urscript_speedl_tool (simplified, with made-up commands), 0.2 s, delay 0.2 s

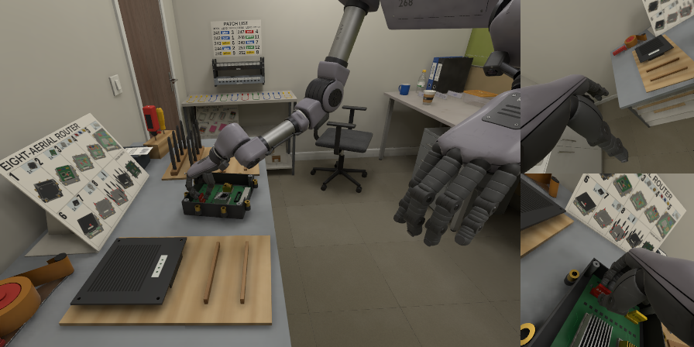R -204 462 730, -7 100 1, -99 -7 12, 15, tips 15 32 123, 22 61 125, 5 61 125, -12 41 59, -27 39 54. L 217 194 263, 0 100 0, 95 0 31, 96, tips 15 12 123, 26 -105 124, 5 -106 125, -16 -106 122, -40 -102 103. Base. Camera 1366, -2 47 88, 100 3 0

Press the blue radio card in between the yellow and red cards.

right: speedl(in_tool([-0.047, -0.006, -0.062, 0.00, 0.00, 0.00]), a=5)
right: rq_move(199)
right: set_thumb([0.000, -0.010, 0.005])
right: set_index([-0.002, 0.017, 0.004])
right: set_middle([0.000, 0.019, 0.003])
right: set_ring([0.001, 0.000, 0.005])
right: set_little([0.001, 0.001, 0.005])
left: speedl(in_tool([0.000, 0.000, 0.000, 0.00, 0.00, 0.00]), a=5)
left: rq_move(0)
left: set_thumb([0.000, 0.000, 0.000])
left: set_index([0.000, 0.000, 0.000])
left: set_middle([0.000, 0.000, 0.000])
left: set_ring([0.000, 0.000, 0.000])
left: set_little([0.000, 0.000, 0.000])
set_base([0.000, 0.000, 0.00])
